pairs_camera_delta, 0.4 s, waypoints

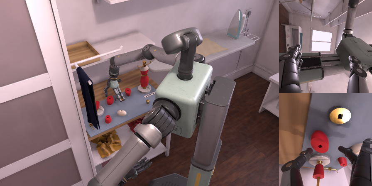R -215 31 1852, -14 91 40, 86 31 -40, 71, tips 0 -45 145, 23 100 132, 0 43 146, -23 103 129. L 23 354 1362, 69 -65 30, -30 -64 -71, 126, tips 0 76 145, 23 -74 147, 0 -74 147, -23 -74 147. Base. Camera 2004, -2 -77 -63

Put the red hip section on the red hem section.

R: position x=-20 y=+19 z=+1 rotation rx=+5.1 ry=+2.0 rz=-2.6 grip=+1 thumb thumb_x=+0 thumb_y=-1 thumb_z=+0 index index_x=+0 index_y=+4 index_z=-3 middle middle_x=+0 middle_y=+0 middle_z=+0 ring ring_x=+0 ring_y=+0 ring_z=+0 | L: position x=+0 y=+0 z=+0 rotation rx=+0.1 ry=+0.0 rz=+0.3 thumb thumb_x=+0 thumb_y=+0 thumb_z=+0 | base forward=+0 left=+0 turn_left=+0.0
